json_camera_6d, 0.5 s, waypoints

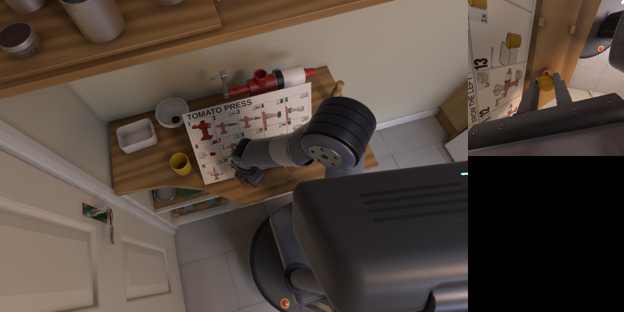R 51 83 960, 7 40 91, 70 63 -33, 26. Base. Camera 974, -7 -40 -91
{"arm": {"position": [0.051, 0.083, 0.960], "rotation": [0.711, -0.663, 0.233, 0.699, 0.633, -0.333], "gripper": 0.026}, "base": [0.000, 0.000, 0.000]}

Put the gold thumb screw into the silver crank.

{"arm": {"position": [0.055, -0.083, 0.848], "rotation": [0.550, -0.826, -0.127, 0.721, 0.546, -0.427], "gripper": 0.000}, "base": [0.000, 0.000, 0.000]}
